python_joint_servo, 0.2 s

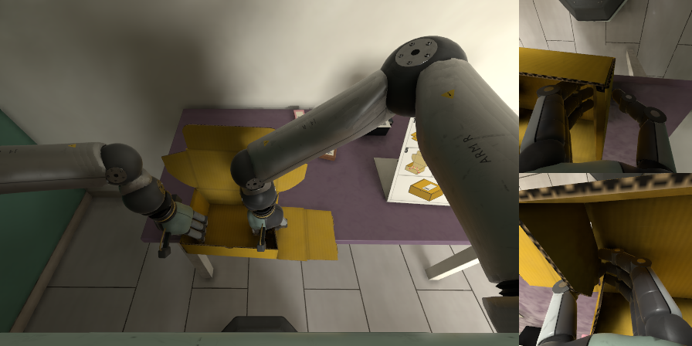R joints 99 0 -125 106 -64 -5 106, 422 -29 18, 10 -14 -98, 5 99 -14, 0, tips 0 -7 141, 23 -2 142, 0 5 144, -23 2 144. L joints 86 54 -109 127 -63 -17 64, 398 194 36, 8 -16 -98, 7 99 -15, 26, tips 0 19 143, 23 -26 146, 0 -25 146, -23 -24 146. Torso joints 719. Base. Head 0 52. Camera 128 2 659, 61 0 -79, 0 -100 0
right.servo_j([1.723, 0.008, -2.178, 1.856, -1.112, -0.082, 1.847])
right.gripper.move(0.000)
right.move_thumb(0.000, -0.007, 0.141)
right.move_index(0.023, -0.002, 0.142)
right.move_middle(0.000, 0.005, 0.144)
right.move_ring(-0.023, 0.002, 0.144)
left.servo_j([1.502, 0.944, -1.910, 2.215, -1.092, -0.288, 1.120])
left.gripper.move(0.026)
left.move_thumb(0.000, 0.019, 0.143)
left.move_index(0.023, -0.026, 0.146)
left.move_middle(0.000, -0.025, 0.146)
left.move_ring(-0.023, -0.024, 0.146)
torso.move(0.719)
base.move(0.000, 0.000, 0.000)
head.move(0.000, 0.909)

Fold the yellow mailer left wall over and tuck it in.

right.servo_j([1.710, 0.005, -2.188, 1.848, -1.107, -0.092, 1.847])
right.move_thumb(0.000, 0.009, 0.132)
right.move_index(0.023, -0.007, 0.140)
right.move_middle(0.000, -0.005, 0.140)
right.move_ring(-0.023, -0.005, 0.141)
left.servo_j([1.499, 0.951, -1.912, 2.208, -1.090, -0.288, 1.106])
left.gripper.move(0.008)
left.move_thumb(0.000, 0.014, 0.142)
left.move_index(0.023, -0.020, 0.146)
left.move_middle(0.000, -0.018, 0.145)
left.move_ring(-0.023, -0.018, 0.145)
